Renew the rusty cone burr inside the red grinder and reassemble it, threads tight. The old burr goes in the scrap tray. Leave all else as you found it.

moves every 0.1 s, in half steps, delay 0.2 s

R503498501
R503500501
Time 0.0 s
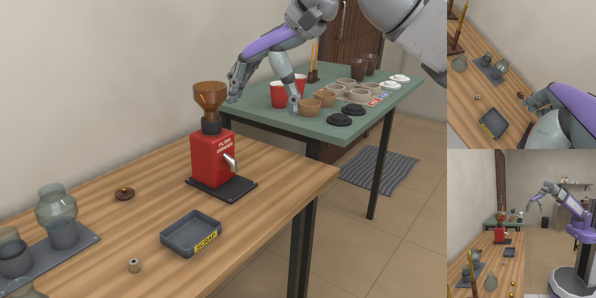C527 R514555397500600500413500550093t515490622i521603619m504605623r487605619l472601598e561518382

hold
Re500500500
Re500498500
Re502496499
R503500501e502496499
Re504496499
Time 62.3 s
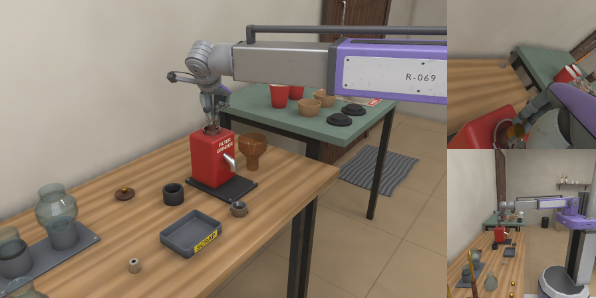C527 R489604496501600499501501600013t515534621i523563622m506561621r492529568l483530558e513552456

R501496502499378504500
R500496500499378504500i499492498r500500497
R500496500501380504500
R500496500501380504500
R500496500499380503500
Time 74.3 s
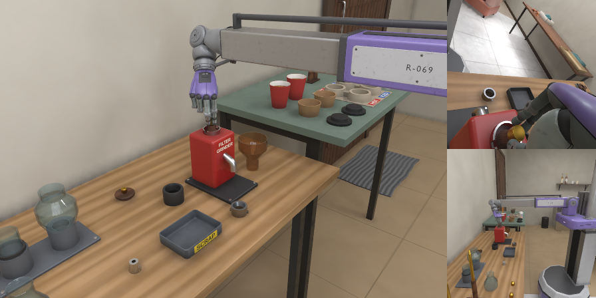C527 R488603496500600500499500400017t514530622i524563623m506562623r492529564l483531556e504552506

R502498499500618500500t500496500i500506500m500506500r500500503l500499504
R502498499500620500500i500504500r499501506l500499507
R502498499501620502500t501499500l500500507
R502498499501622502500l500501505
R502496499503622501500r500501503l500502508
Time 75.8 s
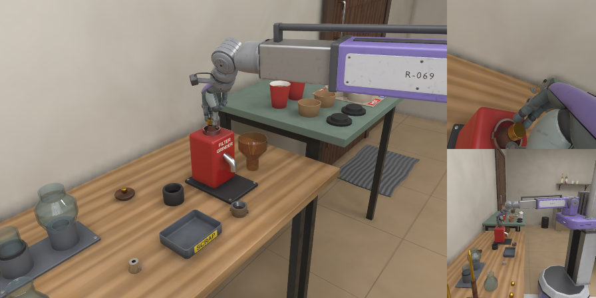C527 R489603496500600498487502599027t515526622i524569623m506569622r492532578l482532570e518551456

R500496500502620499500t500502500i500498500m500498500
R500496500502622499500t500504500i500495500m500496500
R501498502501604497500
R500498500499560498500t500504501i500495500m500496501
R503496501499522498500m500496501
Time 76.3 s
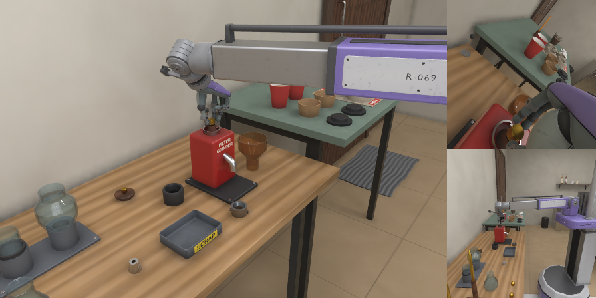C527 R489603496499600500576500565020t515530622i524565623m506565622r492532578l482532570e492552463

Rt500501500i500499500m500499500
Rt501506498i499497500m500499499r500499499
R502498499500496500500t501513495i499494499m500496497r500499496l501500497
R502498499500464500500t502520491i498490497m499491496l502499496
R503498501499422503500t503523490i498488497m499491496r500499496
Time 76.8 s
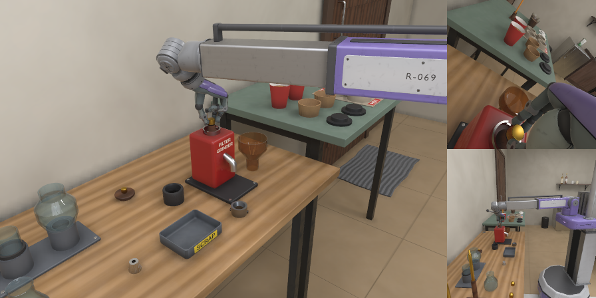C527 R489603496500600500582500558015t515532622i524562623m506561622r492531577l482532569e490552464

R503496501499394503500t503523490i498486496m500490496r500499496l501499496
R503494501501384502500i498485496r500499496l501499496
R502494499501382502500r500499496l501499496
R502494499501382502500r500499496l501500496
R502494499501384502500i498487496r500499496
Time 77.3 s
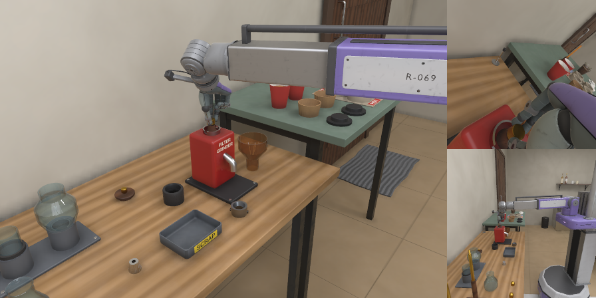C527 R489603496501600499511501599012t515533621i524561623m507559621r492530571l483530562e511551456

R501494497501382502500r500499496l501500498
R501494497499382503500r500499496l500500498
R502494499499384503500
R504492499499384503500m499491496r500500497l500501499
R503492497499384503500
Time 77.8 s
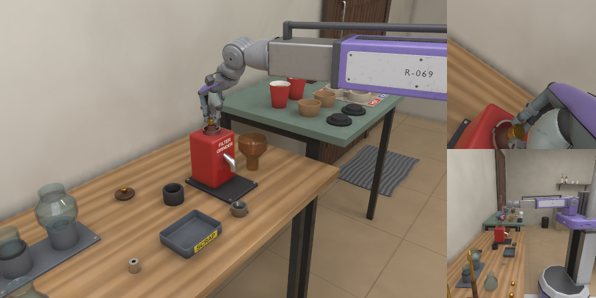C527 R489603496502600500422502563012t514533621i524561623m507560622r492528566l483530558e531551466

R501492497497384503500
R502492499497382503500r499501498
R502494499496382501500
R502496499498386501500
R502496499498420501500
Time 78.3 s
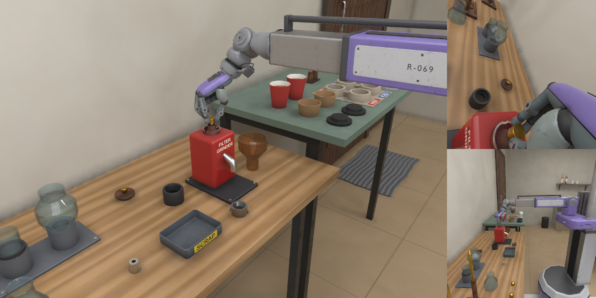C527 R489602496500600501405501468012t513534621i524561623m506560622r492529565l483531557e531551490

R502496499496462499500t506522491r500500498l501500500
hold
hold
R502482499500500500500
R508468497
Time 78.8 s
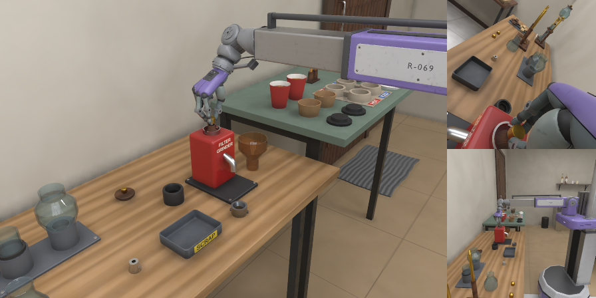C527 R488602496500600500423500436012t515533621i524561623m506559621r492529564l483531556e525551498

R524464491500502500500
R545472484500506500500
R573486471500510500500
R595502463500512500500
R606522459500514500500
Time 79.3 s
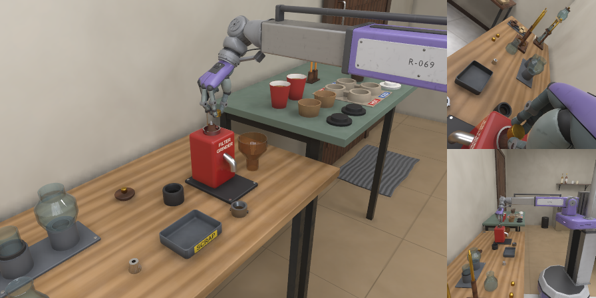C527 R497596493500600500421500439012t515533621i524561623m506559621r492529564l483531556e533546494

R605536460500516500500
R595554463499516498500
R586572467499516498500
R570588475499514498500
R555600480500514500500
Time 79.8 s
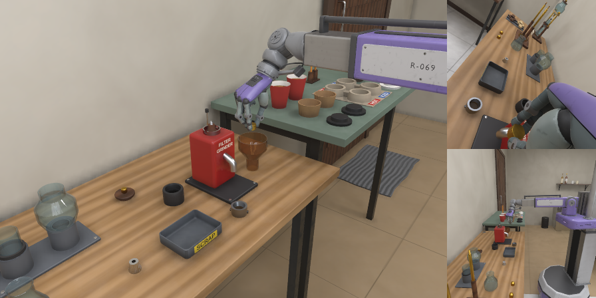C527 R521607483500600500413500450012t515533621i524561623m506559621r492529564l483531556e558555481

R536608487500516500500
R524612491500516500500
R511614496500516500500
R506610498502514499500
R501592497502510499500
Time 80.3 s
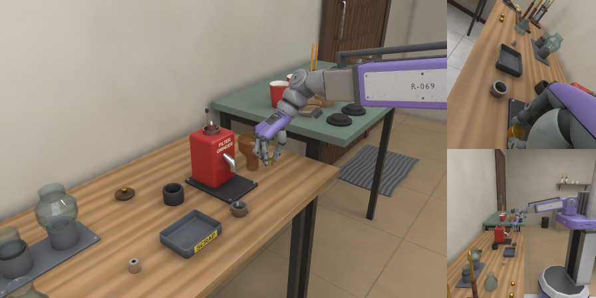C527 R530635480500600500407500462012t515533621i524561623m506559621r492529564l483531556e568578475

R499568498
R500546500500502500500
R502530499t502517493i498490497m500494497r500500499
R502512499t501506498i499496499m500498499
R502504499500498500500t500499500i500501500m500501500r499500500l499500500
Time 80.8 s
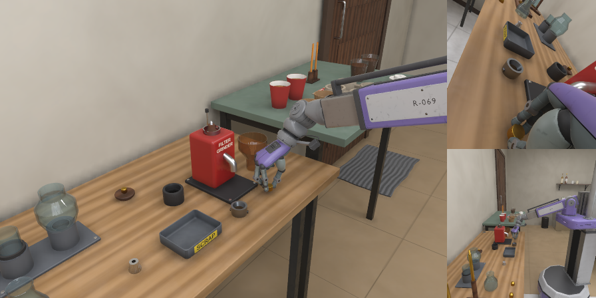C527 R530652480500600500406500467012t515533621i524561623m506559621r492529564l483531556e568592474

Rr499500500l499500500
Ri500501500m500501500r500500499l501500500
Rt501500500i500501500m500501500r501500500l501500500
R500498500t500498500i500503500m500503500
Rt500494500i500508500m500508500r500500503l500500502
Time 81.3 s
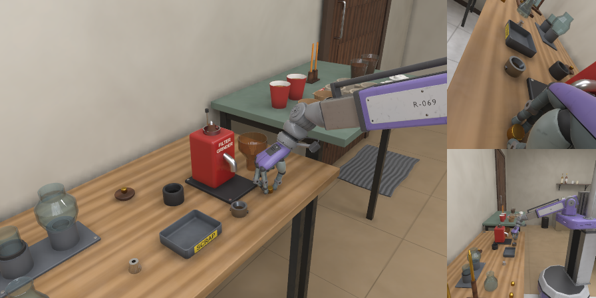C527 R530652480500600500406500466016t515531622i524563623m506561622r492529564l483531556e568592474

Rt500493500m500509501r499500503l500500508
Rt500496500m500506501r499501509l500499508
R502490499r499501506l500501509
R502474499l500501504
R502452499500502500500r500501503l500501503
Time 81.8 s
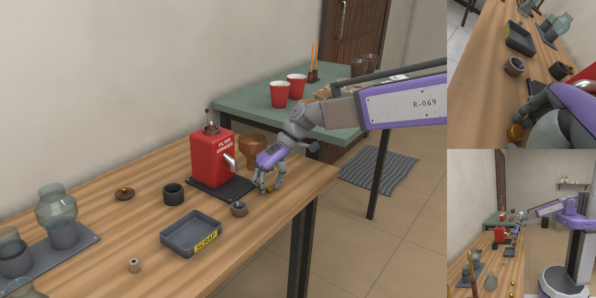C527 R530652480500600500406500466031t515524622i524571623m506570623r492529572l482530564e568592474

R500426500500504500500r500501503l500501502
R500406500500510500500r500501504l500502505
R498394501500518500500t500505499i499497500m500498500r500501502l500501503
R494390502500522500500t500501500i500499500m500499500r500501501l500501503
R487388505500524500500t500503500i500499500m500499500
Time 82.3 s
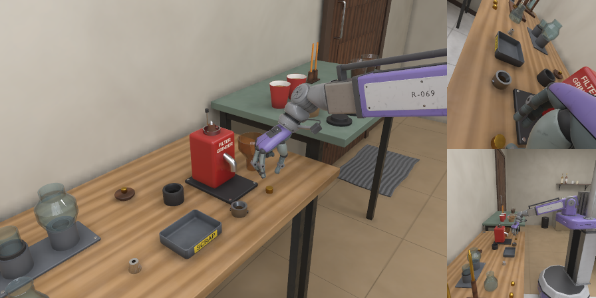C527 R530633480500600500404500473030t515525622i524570623m506570623r492531578l482532569e569576472

R478392510500526500500t501509498i499495499m500496499r500499497l501500499
R465396515500526500500t500500501i500499500m500500501r500499500l500500501
R449402518501526502500m500501500l500500501
R434414524501524502500r500500501
R422430531500524500500t500498500
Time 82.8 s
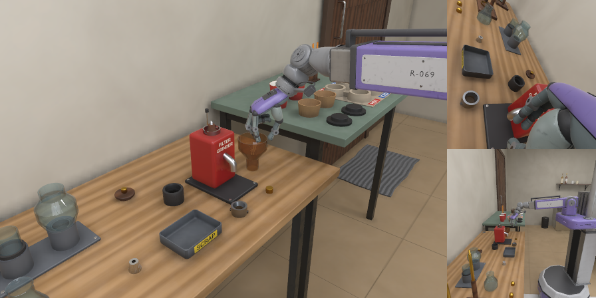C527 R522607483501600500400501494024t515528622i524568623m506568623r492531578l482532570e565554469

R409446535500526500500
R401462538501526502500
R401478538501524502500
R409496535501522502500
R427518529501518502500
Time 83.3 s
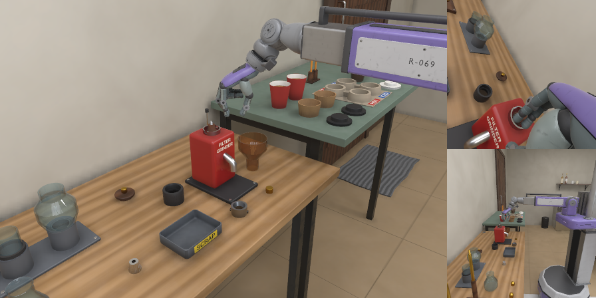C527 R500594491501600500401501515027t515527622i524568623m506569622r492531578l482532571e545544473

R452536520501514502500
R476548509501508502500
R494548502503504501500
R502542499
R502528499t500503500i500497500m500498500
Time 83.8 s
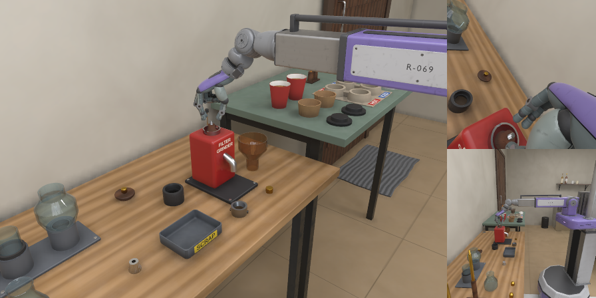C527 R489603496500600500403500526027t515527622i524568623m506569622r492531578l482532571e535551475

Rt500505500i500495500m500496500
Rt500505500i500495500
Rt500505500i500496500m500496501
Rm500496501
Rt500503499i500498500m500499500
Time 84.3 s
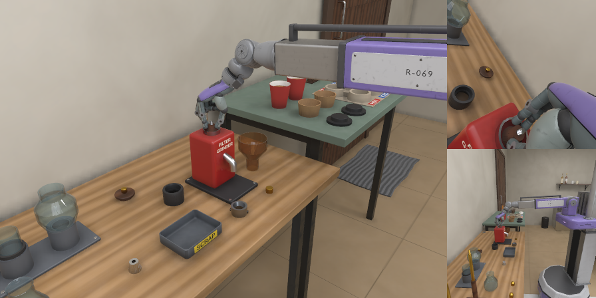C527 R488607496500600500403500526017t515532622i524563623m506565623r492531578l482532571e535555475

Rt501508497i499495499m500498498r500499497l501500498
Rt501511496i499494499m500496498r500499496l502499496
Rt501511496m500496498r500499496
Rt501512496i499493498m500495498r500499496l502499496
R503498501r500499496l502499496
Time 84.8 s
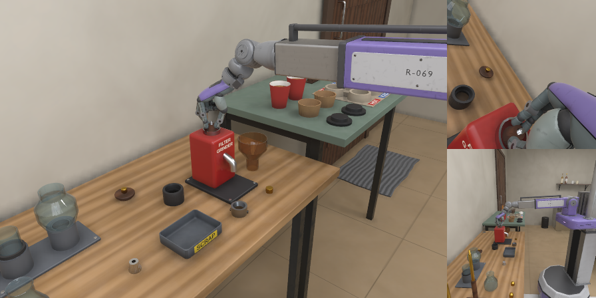C527 R489607496500600500403500526013t515534621i524561623m506563622r492530575l483531567e535555475

Rr500499496l501499496
Rr500499496l501499496
R502492499r500499496
R502478499r500499496l500500497
R502466499r500499496
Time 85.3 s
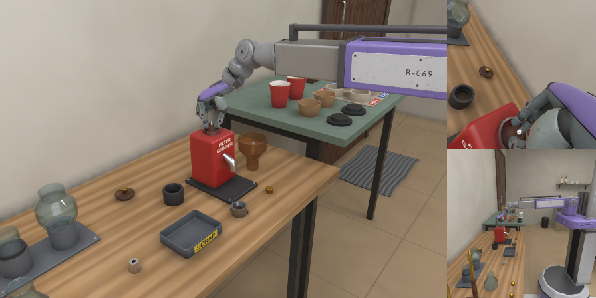C527 R489607496500600500403500526013t515534622i524561622m507563622r492529570l484530561e535555475

R502458499
R501454496498498501500t502513495m499495498r500500497l500501499
R499450485498496501500t502515495i498492499m499494498
R496456465500492500500t502516494i498492498m499492497l500501499
R490472438500486500500i498491498r500501498
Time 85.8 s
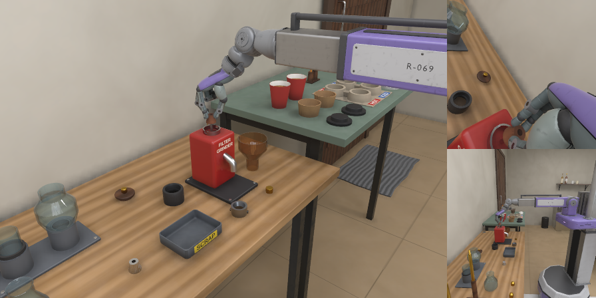C527 R488597495500600500403500524011t515535621i524560622m506563622r492528566l483530558e535546475

R483488413500478500500m500491497
R480496399500474500500t502516494m500490497r499501498l501500500
R480498392500472500500
R481502390498472501500
R482508392498472501500
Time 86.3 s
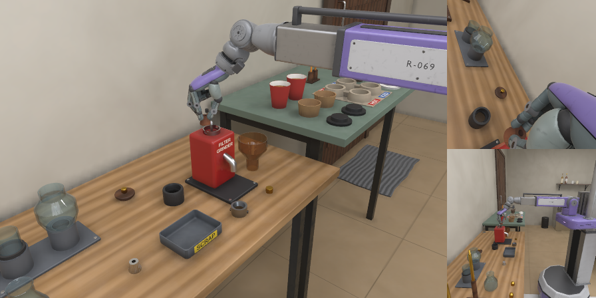C527 R484593474500600501400500507009t516536621i523558622m505563623r492529564l483531556e532543460

R480516392498472501500m500489495
R481528394498472501500
R482544402500472500500
R486562414500472500500
R488576426498472501500t500516494
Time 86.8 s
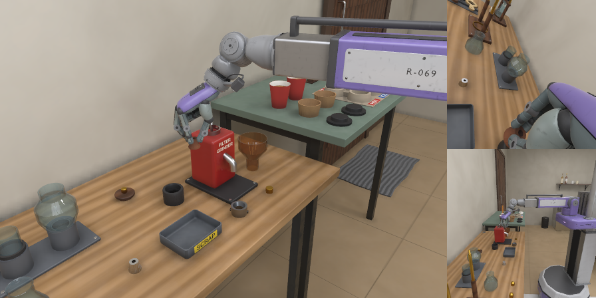C527 R479599447500600501402500482009t516536621i523557622m505562623r492529564l483531556e527548443

R489588440498472501500
R493598458498474501500
R496602472498474501500
R498602484500476500500
R499590492500480500500i499496499
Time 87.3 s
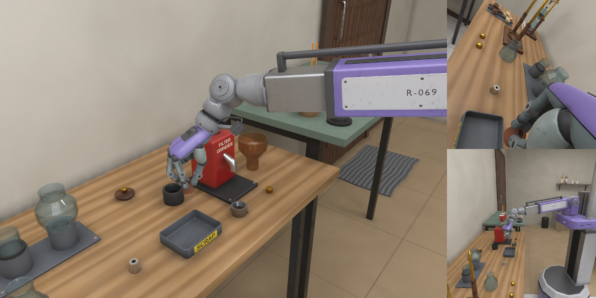C527 R476622433500600500409500460009t515536622i523557622m505562623r492529564l483531556e522568437

R503568497500488500500
R503540501
R503516501
Rt499514495i500497499m500491496
R503498501t499511496i500498500m501492497
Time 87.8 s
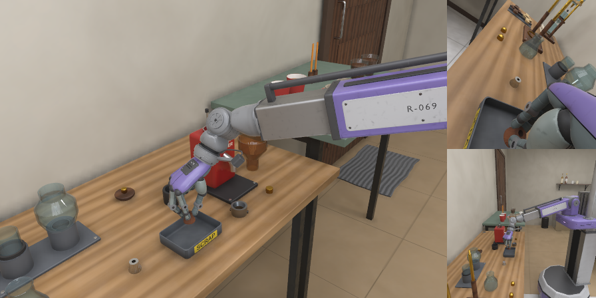C527 R475638432500600500413500451009t515536622i523557622m505563623r492529564l483531556e520581438

R503498501
hold
hold
R503514501
R503530501
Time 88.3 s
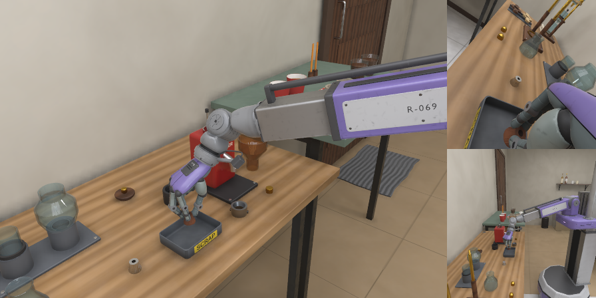C527 R476638432500600500413500451010t514535622i524557622m507563623r492529564l483531556e520581438

R502540499
R500538500
R503530501
R503520501t500508497i499499500m499493497r500500499
R503510501500498500500t500503499i500499500m500498499l500500501
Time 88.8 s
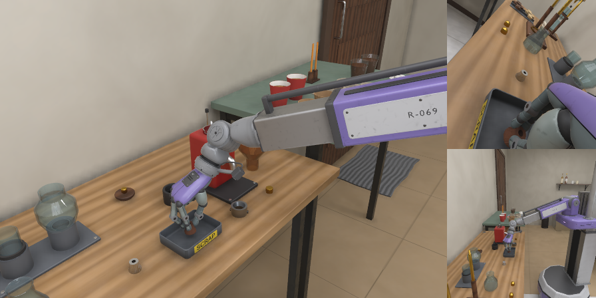C527 R476647432500600500413500451010t514535622i524557622m507564623r492529564l483531556e519588438

Rt500499500i500501500m500501500r499500500l499500500
Rr499500500l501500500
Rt500499500i500501500m500501500r500501500l501500500
Ri500501500r501500500
R502498499t500497500i500504501m500503500
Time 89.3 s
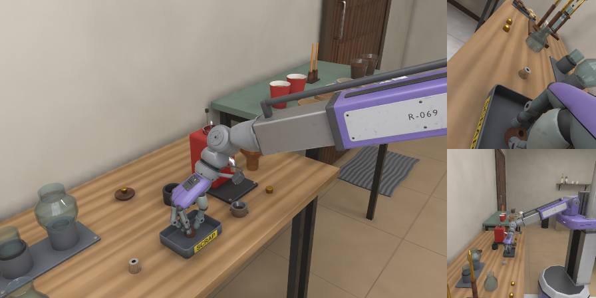C527 R476648432500600500413500450013t514534622i524558622m507565623r492529565l483531556e519590439

Rt500494500i500509501m500506500r500500503l500500502
R502496499t500499500i500504501m500500499r499499505l500501505
R503480501t501497500i500504500m500501499r499501509l500501510
R500458500t501495500i500505500m500504500l500500506
R494436494498498501500i500506500r500502505l500499506
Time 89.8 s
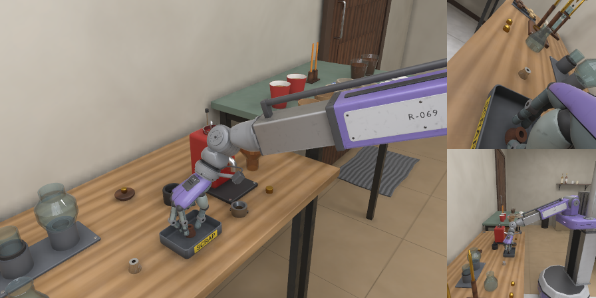C527 R476647432500600500413500450022t514530622i524565623m507568623r492529571l483531562e519589438

R484426485498494501500t500496500m500502500r500501503l500501506
R462440467500492500500m500499500r500501503
R439464448500490500500l500501502
R420484433500488500500l500501502
R416494426498488501500
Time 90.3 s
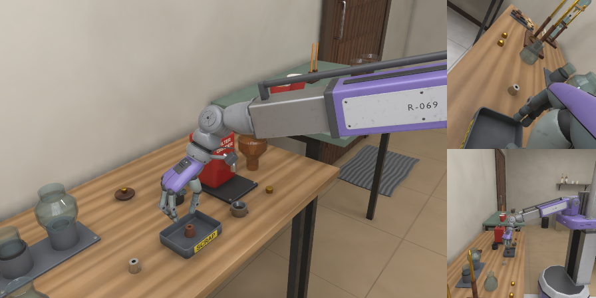C527 R468633425500600500416500446032t515524622i524571623m507572623r492531578l482532569e512577434

R415500424499488503500
R421508429499488503500
R438530446501490502500
R460550466500492500500
R484554485
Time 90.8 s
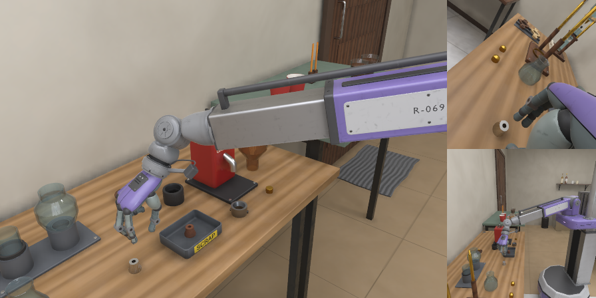C527 R448636408500600500422501438032t515524622i524571623m507571623r492531578l482532570e491579422

R496544495
R503526501499498503500
R503508501
hold
hold
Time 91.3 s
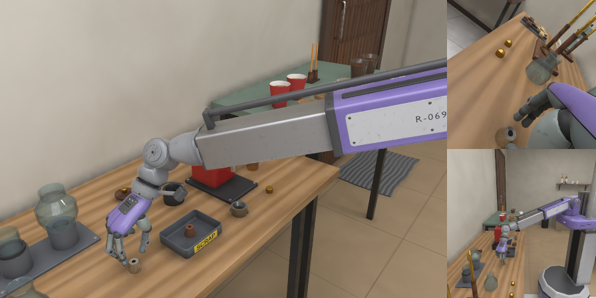C527 R445645406500600500424500435032t515524622i524571623m507571623r492531578l482532570e488588421

R504500499t500501500i500498500m500498500
R504504499
R505506496
R504508494
R505508496
R504508499
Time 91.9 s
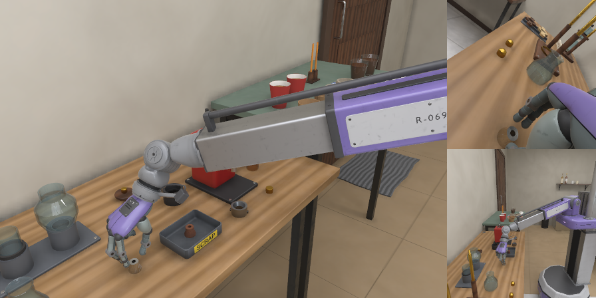C527 R446646405500600500424500436029t515525622i524569623m507569623r492531578l482532570e488589420

R503506501
R501508502
R503506501t500502500i500495500m500496500
Rt500504500i500493499m500495500
Rt500504500i500493499m500495500
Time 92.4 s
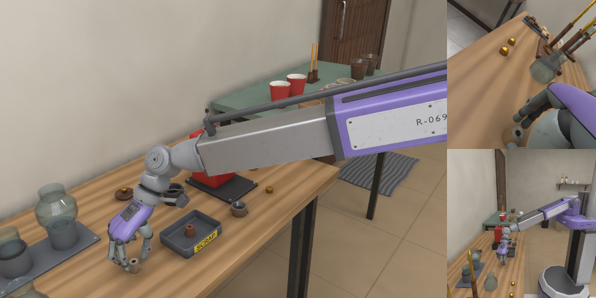C527 R446649405500600500424500435029t515525622i524569623m507569623r492531578l482532570e488592420

Rt500504500m500495500
Rt500504500
Rt500504500
Rt500502499i500502500m500498499
Rt501506498i499499500m500495498r500499497l501500498
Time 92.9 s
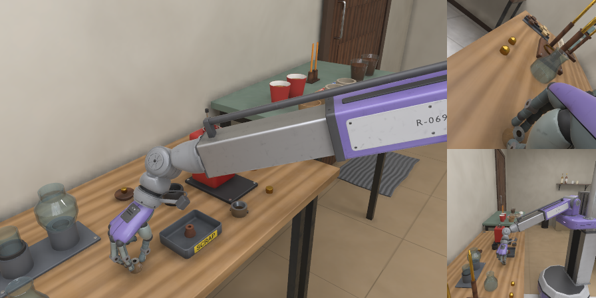C527 R446649405500600500424500436016t515531622i524561622m507562623r492531578l482532570e488592420

Rr500499496l501499496
R500496500t500507498i499497500m499495498r500499496
R502480499t500508497i500497499m499494498r500499496l501499496
R503460501t500510497i500496499r500499496l501500496
R503428501500504500500t500510497m500494498r500499496l501500496
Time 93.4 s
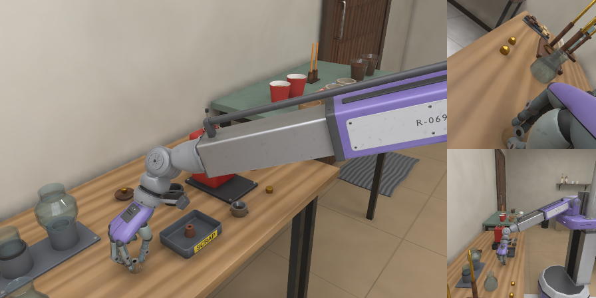C527 R446649405500600500424500436013t516532621i523561623m506561623r492530575l483531566e488591420

R503404501500510500500i499495499m500493498r500499496l501500496
R503388503500518500500t500511496i499494499m500492497r500499496l501500496
R505384509500522500500t500513495i499493498m500491496r500499496l501500496
R511384517500526500500t500515494r500499496l500500497
R516386526500526500500r500500496
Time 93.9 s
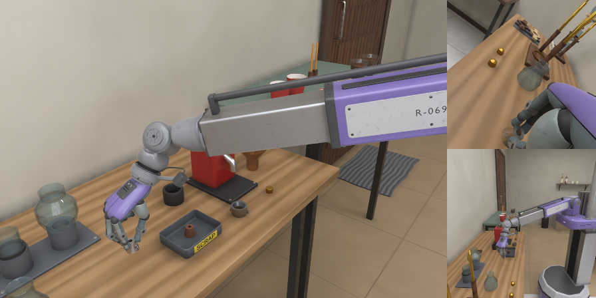C527 R446629405500600500418500442012t516533621i524560622m506560623r492528569l484531559e491571419

R522394543500524500500
R527402558500524500500m499491496
R536418574500526500500
R542434587500526500500t501514495r500501498
R547452596500524500500
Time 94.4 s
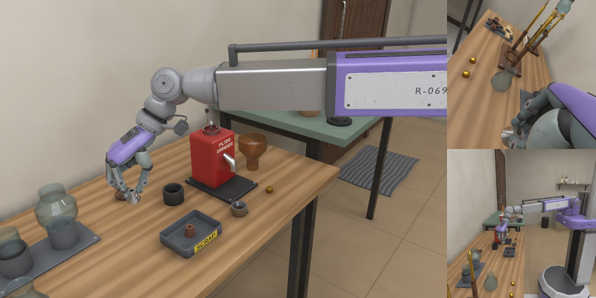C527 R451602415500600500408500462011t515534621i524560622m506560623r492528565l483531557e501550424

R550466601500524500500
R551480605500526500500
R551490605502526499500
R551496605502526499500
R551498605502524499500
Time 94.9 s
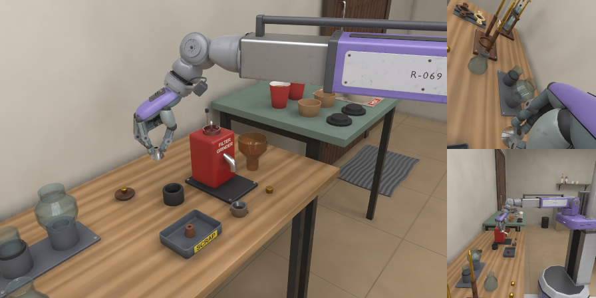C527 R462593440500600499401500483011t515534621i524560622m506560623r492529564l483531556e514543440

R552498607500524500500
R552498607500524500500
R551498605502526499500
R551498605502526499500
R551498605502524499500
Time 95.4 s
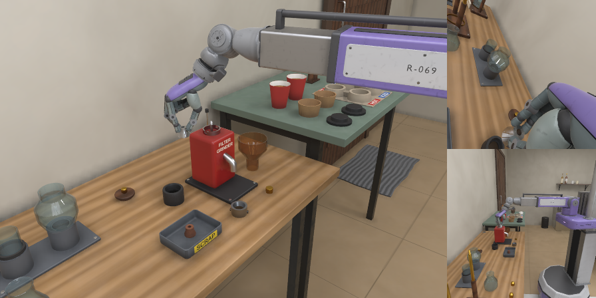C527 R475593466500600499400500504011t516534621i524560622m506560623r492529564l483531556e525543457

R551498605500524500500
R544500592500520500500
R536504576502514499500
R523514547
R513524523t499511496m500492496r500500498
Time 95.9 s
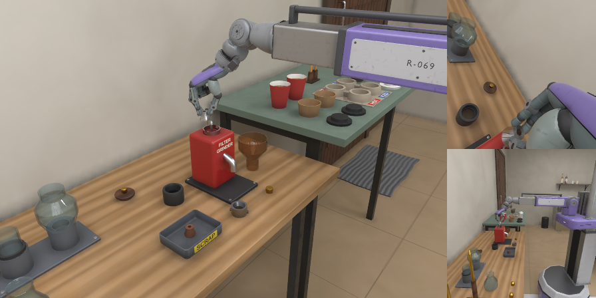C527 R486593491500600499403500524011t515534621i524560622m506560623r492529564l483531556e534544473

R505518507t499508497i499496499m500493497
R503508501500502500500
hold
Rm500494497
hold
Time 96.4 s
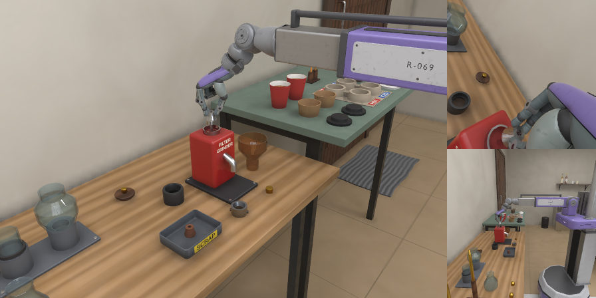C527 R489597496500600500404500526012t515533621i524560622m506560623r492529564l483531556e535547475

hold
hold
R502500499
R501504502
R501508502
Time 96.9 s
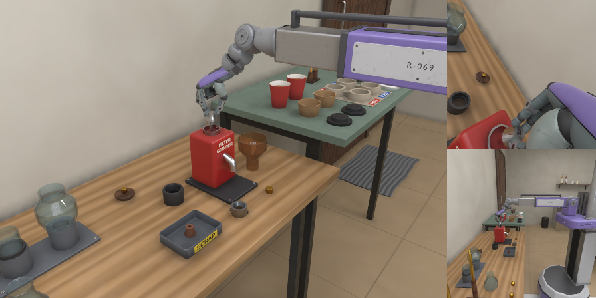C527 R489598496500600500404500526012t515533621i524560622m506560622r492529564l483531556e535547475

R502510499
R504510499
R502510499
R502510499
R502510499
